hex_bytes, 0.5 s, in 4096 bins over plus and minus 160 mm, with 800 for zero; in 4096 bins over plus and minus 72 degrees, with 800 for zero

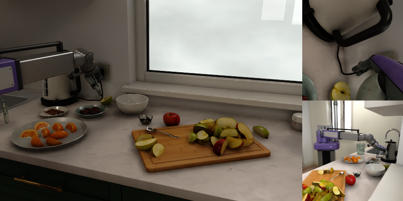R -258 380 1301, 38 90 21, -39 -5 92, 91, tips 15 -6 122, 23 100 120, 6 100 123, -9 32 78, -19 33 70. Camera 470, 0 32 95, 100 0 0

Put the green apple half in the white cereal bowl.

7608C9A4786B84984C2058038638077FF7CD8087FE7D57FF7FF7ED7E680E7EF7E6
